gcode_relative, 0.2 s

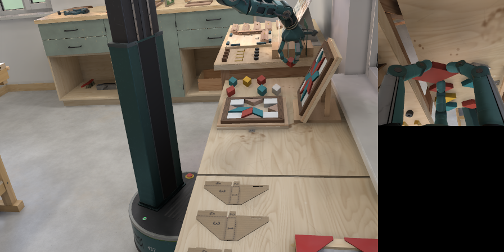R 394 450 114, 0 0 -100, -29 -96 0, 36, tips 0 -28 153, 18 10 150, -26 15 153. Base. Camera 964 -1175 635, -53 73 -43, 83 55 -11

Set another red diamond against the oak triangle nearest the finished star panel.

G91 G1 X0.0 Y0.0 Z0.0 A0.0 B0.0 C0.0 S21.4
M100 (thumb) 0.0 -1.1 0.1
M100 (index) 1.2 1.5 0.0
M100 (middle) -2.1 1.3 0.0
